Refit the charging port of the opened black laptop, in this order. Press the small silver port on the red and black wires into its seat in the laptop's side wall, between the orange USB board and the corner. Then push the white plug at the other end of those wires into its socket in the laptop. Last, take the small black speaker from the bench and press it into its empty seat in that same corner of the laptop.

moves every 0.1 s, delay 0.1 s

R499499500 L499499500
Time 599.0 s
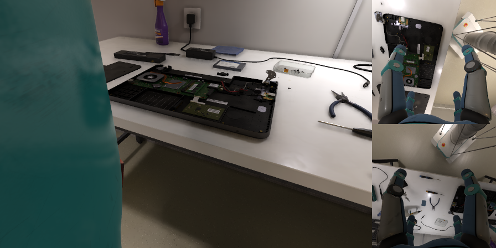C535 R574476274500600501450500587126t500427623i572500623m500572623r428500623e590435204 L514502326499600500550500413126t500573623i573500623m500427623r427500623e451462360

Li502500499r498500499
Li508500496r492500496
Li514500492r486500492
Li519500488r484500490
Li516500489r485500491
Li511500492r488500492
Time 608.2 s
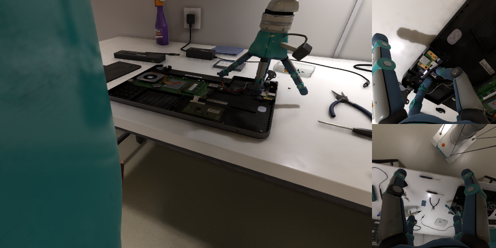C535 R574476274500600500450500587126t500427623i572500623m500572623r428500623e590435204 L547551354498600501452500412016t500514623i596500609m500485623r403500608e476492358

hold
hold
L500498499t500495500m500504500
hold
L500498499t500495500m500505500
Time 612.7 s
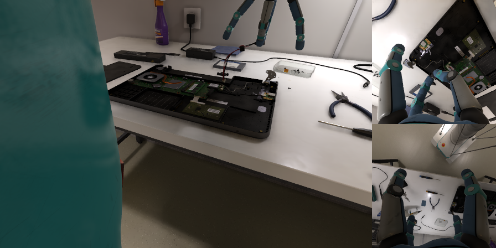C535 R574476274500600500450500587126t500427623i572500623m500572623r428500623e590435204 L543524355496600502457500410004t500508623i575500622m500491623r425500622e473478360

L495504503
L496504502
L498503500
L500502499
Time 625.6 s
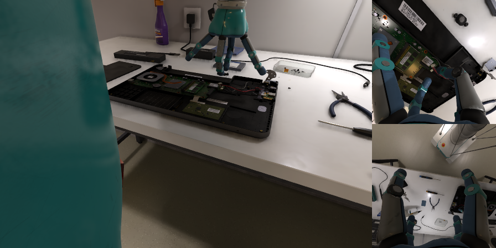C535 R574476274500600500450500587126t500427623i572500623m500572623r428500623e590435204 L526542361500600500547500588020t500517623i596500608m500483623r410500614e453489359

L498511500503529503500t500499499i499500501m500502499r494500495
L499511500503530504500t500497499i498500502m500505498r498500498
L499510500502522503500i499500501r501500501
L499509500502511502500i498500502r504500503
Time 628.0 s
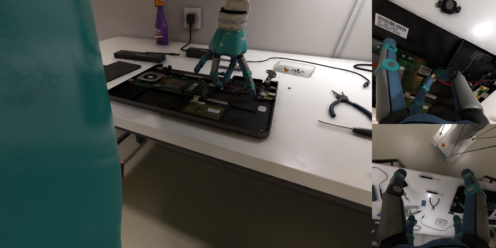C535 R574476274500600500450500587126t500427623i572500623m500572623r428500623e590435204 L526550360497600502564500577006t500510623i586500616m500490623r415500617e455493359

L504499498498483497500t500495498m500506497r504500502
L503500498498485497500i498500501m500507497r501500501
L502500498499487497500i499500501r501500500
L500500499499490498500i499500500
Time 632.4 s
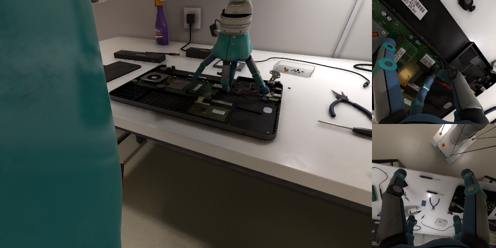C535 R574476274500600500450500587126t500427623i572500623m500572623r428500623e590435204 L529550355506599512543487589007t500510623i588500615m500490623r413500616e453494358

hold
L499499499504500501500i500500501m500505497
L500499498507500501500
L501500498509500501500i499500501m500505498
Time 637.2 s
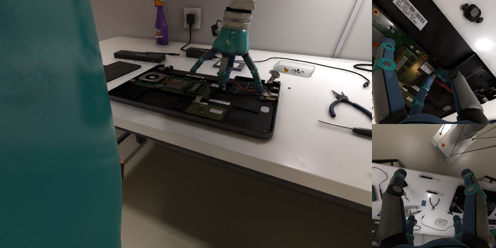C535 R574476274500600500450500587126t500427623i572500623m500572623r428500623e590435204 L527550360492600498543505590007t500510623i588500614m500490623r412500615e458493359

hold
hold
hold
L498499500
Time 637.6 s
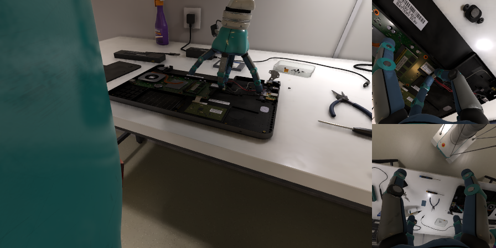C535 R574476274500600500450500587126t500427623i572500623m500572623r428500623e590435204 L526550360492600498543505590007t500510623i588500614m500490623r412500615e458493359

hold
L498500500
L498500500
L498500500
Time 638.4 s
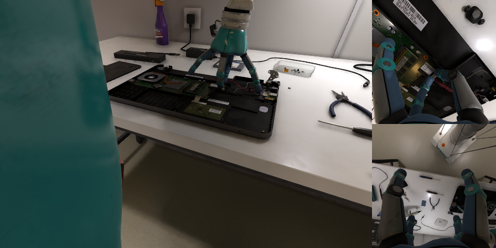C535 R574476274500600500450500587126t500427623i572500623m500572623r428500623e590435204 L526550361493600498543505590007t500510623i588500614m500490623r412500615e457492359

L500494499495500490500
L501493499493500488500i501500500m500503498r498500499
L503494499492500490500t500497499i501500500
L504497499493500494500
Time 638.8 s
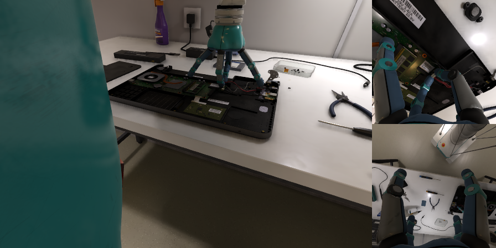C535 R574476274500600500450500587126t500427623i572500623m500572623r428500623e590435204 L526549360506599490544507590007t500510624i590500614m500490623r411500614e451491359

L503501499496500500500i501500499r499500499
L503503499499500505500i501500499
L502503499501500507500i502500498r499500499
L500502499503500506500i501500499m500503499
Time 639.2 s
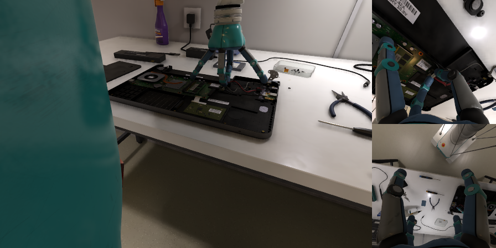C535 R574476274500600500450500587126t500427623i572500623m500572623r428500623e590435204 L528550360504599485544512589007t500510624i591500613m500490623r410500613e455493359

L499501500
L498500500501500501500
L498499500
L497499500
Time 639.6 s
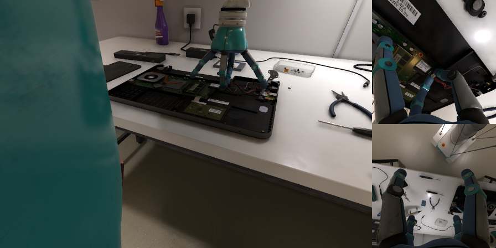C535 R574476274500600500450500587126t500427623i572500623m500572623r428500623e590435204 L528550360500599487543512589007t500510624i591500612m500490623r409500613e456493359

hold
L498499500
hold
hold
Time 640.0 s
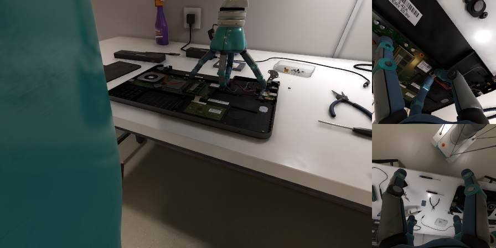C535 R574476274500600500450500587126t500427623i572500623m500572623r428500623e590435204 L527550360500599487543512589007t500510624i591500612m500490623r409500613e455493359

hold
Lt500499499m500501499
Lt500499500m500501500
Lt500502500m500498500
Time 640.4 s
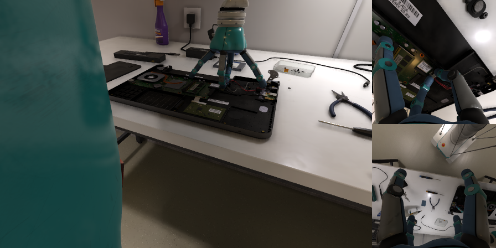C535 R574476274500600500450500587126t500427623i572500623m500572623r428500623e590435204 L527550360500599487543512589008t500510624i591500612m500490623r409500613e455493359

L499499500t500503500m500497500
hold
hold
L500499499501500501500
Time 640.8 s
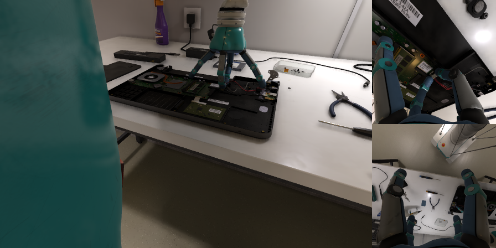C535 R574476274500600500450500587126t500427623i572500623m500572623r428500623e590435204 L527550360500599487543512589011t500512623i591500612m500487623r409500613e455493359

L500498499503500502500
L501498498504501505500t500502501
L502499498506503508500t500502501
L503499498506503508500t500501500
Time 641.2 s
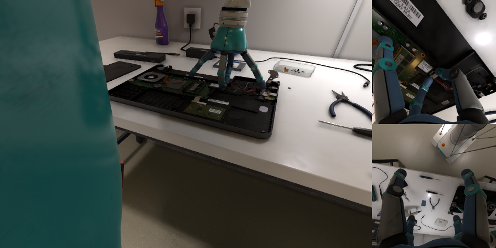C535 R574476274500600500450500587126t500427623i572500623m500572623r428500623e590435204 L527550360492599493544510589013t500513624i591500612m500487623r409500613e459493359

Lm500501500
hold
hold
Lt500501501
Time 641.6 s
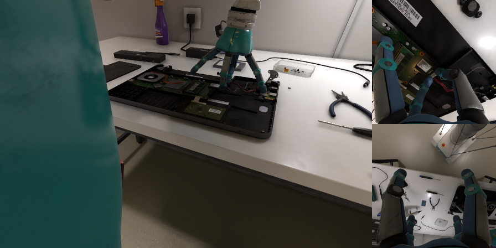C535 R574476274500600500450500587126t500427623i572500623m500572623r428500623e590435204 L528550360488599496545509589012t500513623i591500612m500488623r409500613e461493359

L499499499499501501500t500501501
L500500499497503503500
L501500499496503503500
Lm500499500
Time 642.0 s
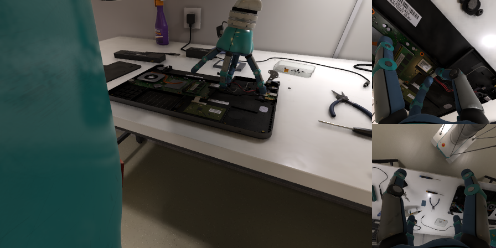C535 R574476274500600500450500587126t500427623i572500623m500572623r428500623e590435204 L528550359485599493547513587012t500513624i591500612m500488623r409500613e463494359

hold
Lt500502501
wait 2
Lt500494500i505500496m500504501r495500496
hold
Lt500494499m500504500r495500496
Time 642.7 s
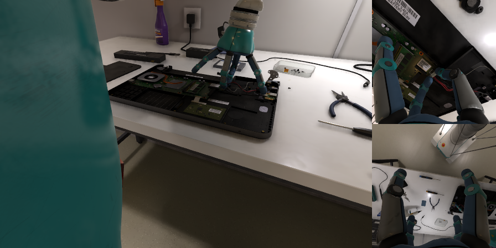C535 R574476274500600500450500587126t500427623i572500623m500572623r428500623e590435204 L528550359485599493548514587010t500511624i593500611m500488623r407500611e464494359

Lt500497498
Lt500496497i498500502m500505497r502500501
Li496500503r505500504
hold
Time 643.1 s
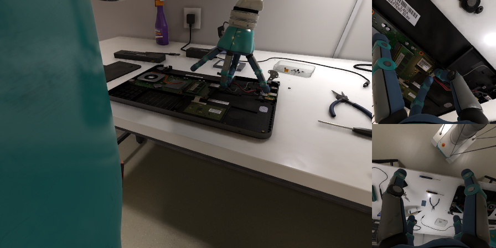C535 R574476274500600500450500587126t500427623i572500623m500572623r428500623e590435204 L528550359485599492548514587007t500509623i595500609m500489623r405500610e464494359

Lt500496498
L499500500500499499500i496500503r503500502
L498499501499499497500
L497499502498498495500r503500502
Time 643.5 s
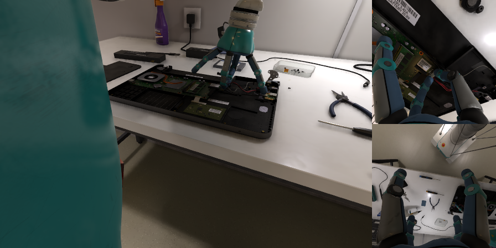C535 R574476274500600500450500587126t500427623i572500623m500572623r428500623e590435204 L528550359487599491547514587007t500509623i590500613m500489623r410500613e463494359

L496499502498497493500
L496499501498496493500
L496499501499496493500
L497499501499497494500
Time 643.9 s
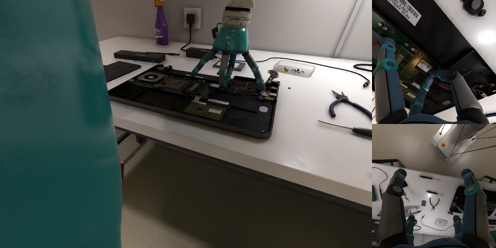C535 R574476274500600500450500587126t500427623i572500623m500572623r428500623e590435204 L527550360498599488544512589007t500509623i589500615m500489623r412500614e456493359

L497499500499499495500
L498499500499500496500
hold
hold
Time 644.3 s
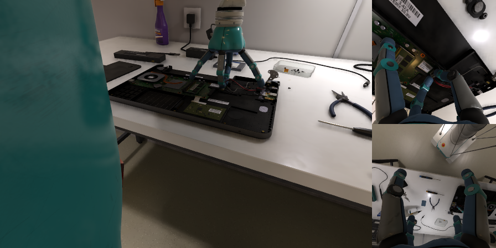C535 R574476274500600500450500587126t500427623i572500623m500572623r428500623e590435204 L527550360503599487544510589007t500509623i588500615m500489623r412500614e453492359

hold
L498499500500499500500
L498499501500497500500
L498500501500496500500
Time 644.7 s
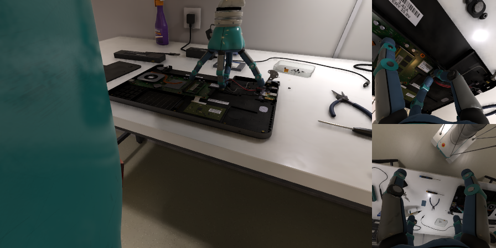C535 R574476274500600500450500587126t500427623i572500623m500572623r428500623e590435204 L527550360503599487543510590007t500509623i588500615m500489623r412500614e453492359

L499500501500497500500
L499499500500498500500
hold
hold
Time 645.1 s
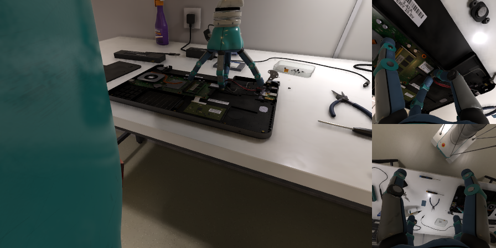C535 R574476274500600500450500587126t500427623i572500623m500572623r428500623e590435204 L527550360504599487539511592007t500509623i588500615m500489623r412500614e452492359

hold
Lt500498499i502500499m500503499r498500499
Lt500502500i505500496m500501500r495500497
Lt500504500i507500494m500499500r492500494
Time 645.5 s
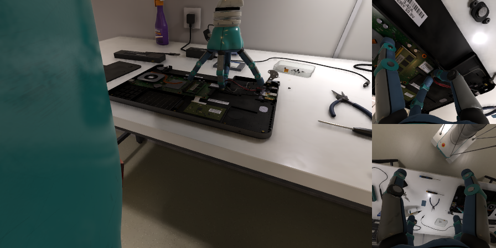C535 R574476274500600500450500587126t500427623i572500623m500572623r428500623e590435204 L527550360504599487539511592008t500509623i591500613m500488623r410500613e452492359

Lt500504500i505500496m500498500
Lt500504500i506500495
L500499500501500500500t500502500m500498500
L501498499504501503500t500501500i503500497
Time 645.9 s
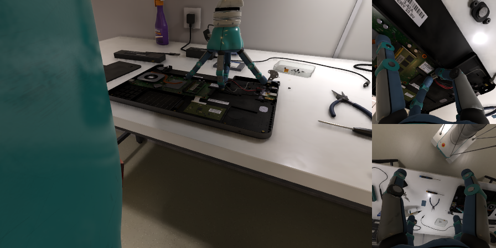C535 R574476274500600500450500587126t500427623i572500623m500572623r428500623e590435204 L527550360504599487539510592012t500513623i596500609m500487623r405500610e452492359

L502498497507502507500
L502498496508503509500
L502498497507504509500
L501498499504503506500
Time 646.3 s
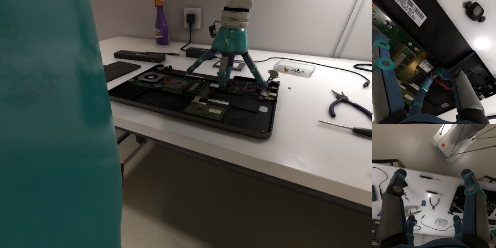C535 R574476274500600500450500587126t500427623i572500623m500572623r428500623e590435204 L527550360490600499542505590014t500513623i596500608m500486623r405500610e459492359

Lm500501500
hold
hold
hold
L500499499498503500500
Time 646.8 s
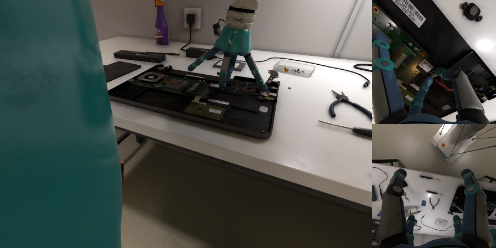C535 R574476274500600500450500587126t500427623i572500623m500572623r428500623e590435204 L527550360490599499543505590013t500513623i597500608m500487623r405500610e460493359

L500500499497505501500
L500500499497504501500m500499500
L500499499m500499500
hold
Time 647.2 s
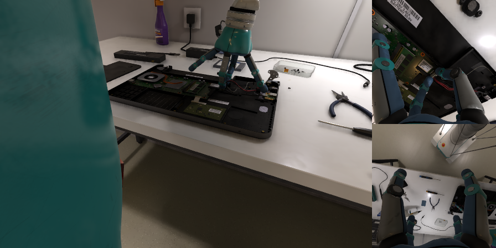C535 R574476274500600500450500587126t500427623i572500623m500572623r428500623e590435204 L528550359488599496547509588013t500513623i597500608m500487623r405500610e461493359

Lm500499501
Lt500496500m500503500
Lt500495500m500504500
Lm500505500
Lt500501500m500503500
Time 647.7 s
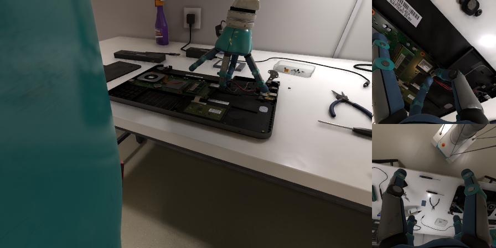C535 R574476274500600500450500587126t500427623i572500623m500572623r428500623e590435204 L528550359488599496547509588008t500510624i597500608m500489624r405500610e461493359

Lt500497498i498500502m500505497r500500499
Lt500495497i496500504m500507496r502500502
Lt500493497i495500504r504500503
Li495500504r503500503
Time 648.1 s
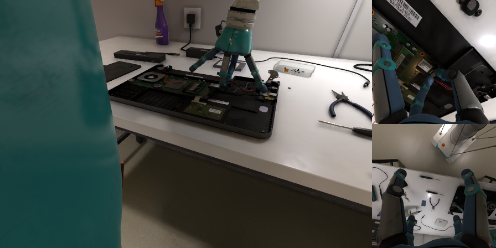C535 R574476274500600500450500587126t500427623i572500623m500572623r428500623e590435204 L528550359488599496547509588007t500510623i594500611m500490623r407500612e461493359

Li495500504r503500502
L498498501499499497500t500495498i495500504r504500503
L497497501497497493500i495500504
L496497501496496491500r504500503
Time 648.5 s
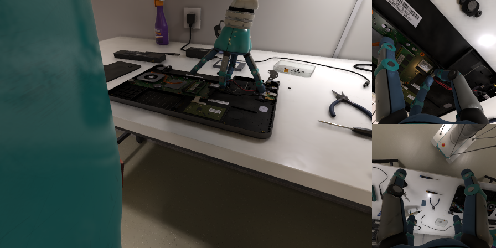C535 R574476274500600500450500587126t500427623i572500623m500572623r428500623e590435204 L527550360493600494546509588006t500510623i588500615m500490623r412500615e458492359

L496498501495496490500
L497499501496497493500i500500499
L498499501498498496500
Li500500499
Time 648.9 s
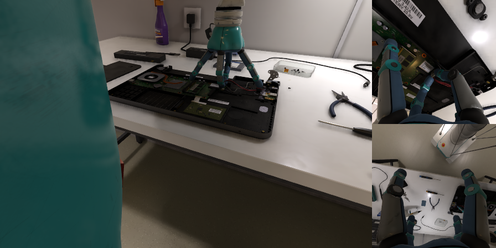C535 R574476274500600500450500587126t500427623i572500623m500572623r428500623e590435204 L526550360504599488543509590006t500510623i586500616m500490623r414500617e452492359

Li497500502
hold
hold
L501499499
L502499499500501500500
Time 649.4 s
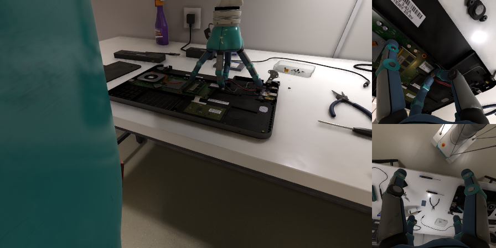C535 R574476274500600500450500587126t500427623i572500623m500572623r428500623e590435204 L527550360504599488543509590006t500510623i585500617m500490623r414500617e452492359

L502499499
hold
L500500500
hold
